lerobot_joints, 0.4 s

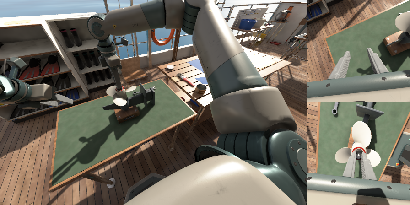R joints 116 24 -109 96 -68 81 151, 610 -94 256, 0 1 -100, -100 -8 0, 16. L joints 107 47 -97 126 73 -72 -116, 613 168 251, 50 -18 -85, -32 -95 0, 54. Torso joints 637. Base. Camera 125 -38 602, 59 -34 -73, -50 -87 0
{"right_j1.pos": 115.6, "right_j2.pos": 24.5, "right_j3.pos": -108.5, "right_j4.pos": 95.6, "right_j5.pos": -67.5, "right_j6.pos": 80.6, "right_j7.pos": 150.8, "right_grip.pos": 12, "left_j1.pos": 106.6, "left_j2.pos": 47.4, "left_j3.pos": -97.1, "left_j4.pos": 125.5, "left_j5.pos": 73.5, "left_j6.pos": -71.7, "left_j7.pos": -116.3, "left_grip.pos": 42, "t1.pos": 636.9, "forward.pos": 0.0, "left.pos": 0.0, "turn_left.pos": 0.0}

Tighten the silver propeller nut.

{"right_j1.pos": 116.5, "right_j2.pos": 24.3, "right_j3.pos": -108.1, "right_j4.pos": 93.9, "right_j5.pos": -66.3, "right_j6.pos": 82.5, "right_j7.pos": 150.0, "right_grip.pos": 29, "left_j1.pos": 105.0, "left_j2.pos": 52.4, "left_j3.pos": -97.9, "left_j4.pos": 126.3, "left_j5.pos": 72.1, "left_j6.pos": -69.8, "left_j7.pos": -120.2, "left_grip.pos": 42, "t1.pos": 637.0, "forward.pos": -0.1, "left.pos": 0.2, "turn_left.pos": 0.0}
